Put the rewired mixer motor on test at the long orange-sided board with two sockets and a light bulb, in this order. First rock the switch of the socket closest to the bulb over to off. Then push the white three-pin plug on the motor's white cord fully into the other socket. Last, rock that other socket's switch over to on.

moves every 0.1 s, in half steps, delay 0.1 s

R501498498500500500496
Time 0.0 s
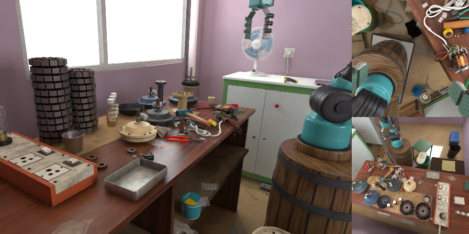C517 R576496494500600500476500597116

R489502495499500502500
R469510485499502504490
R447518474500502507500
R427524464499502512490
R416528458498504513500
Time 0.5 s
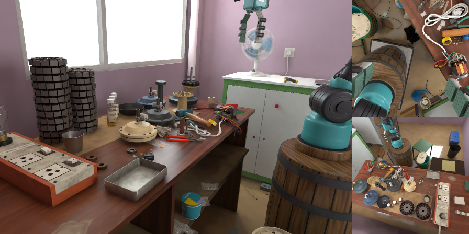C517 R565500488495600499477499597101

R410530456498504513490
R409532455498504513500
R407532454497504515490
R409530455498504516500
R409530455498504516491
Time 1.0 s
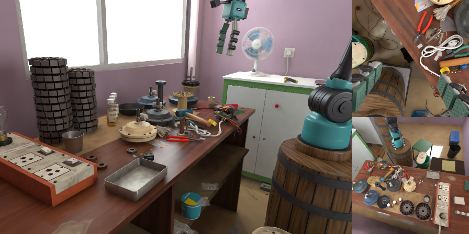C517 R540510477483599499481498598084

R409530455497504515500
R407532454497504515491
R407532454498504516500
R408530457498504516490
R408530457497504515500
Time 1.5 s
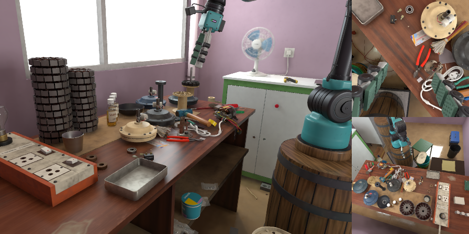C517 R517518466472596499485497599068

R408530457497504515490
R409530455498502516500
R409530455499504514491
R409530455498504513500
R409530455497504515491
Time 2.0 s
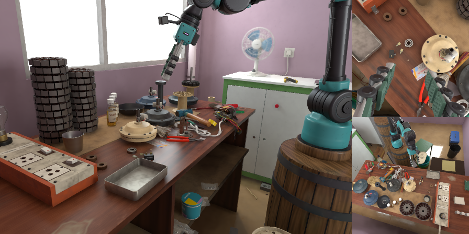C517 R489528453460591498489497599048

R408530457498504516500
R408530457498504516491
R408530457497504515500
R408528457498504513492
R409530455499504514500
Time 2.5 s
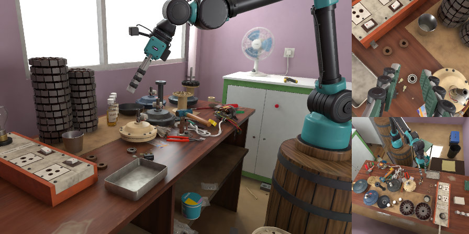C517 R463537441449586499494498600028

R409530455498504516491
R409528458498504516500
R408528457499504514490
R409530455499502514500
R408530457498502516494
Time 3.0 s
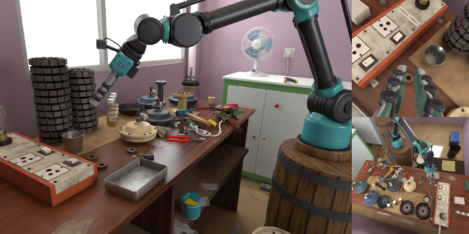C517 R438546429438579500497498600012

R409528458497504515500
R408528457497504515494
R413534463499504514500
R420544474499504512500
R435550490498502509500
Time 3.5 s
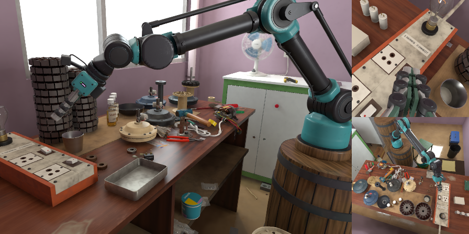C517 R414557418430571501502500600000

R455554507
R472546514
R483532513
R491518508
R498506503
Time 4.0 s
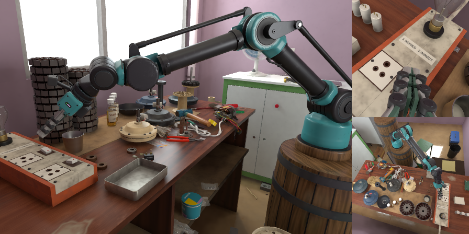C517 R406568420428570501502500600000

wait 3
R502496501
hold
R503492502
hold
hold
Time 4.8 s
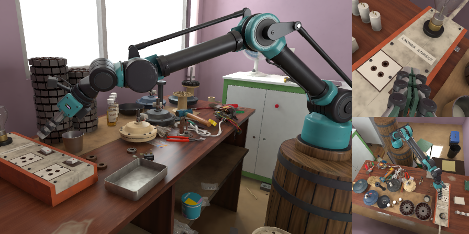C517 R406569421428570501502500600000

hold
R503510500
R504522501
R504522501
R503516500
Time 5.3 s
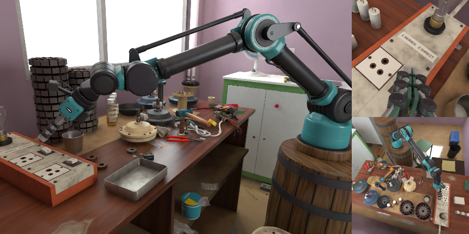C517 R406573421428569501502500600000

R503514500
R503512500
R503512500
R503512500
hold
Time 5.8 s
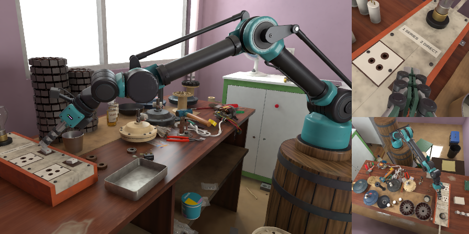C517 R406577421428569501502500600000

hold
hold
hold
R500502500
R500504500
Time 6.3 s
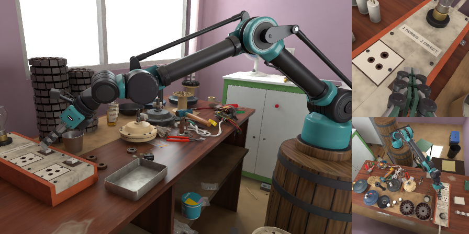C517 R406577421428569501502500600000

hold
R503504500
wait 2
R503480500
R509456504500502497500
R529436521499512494500
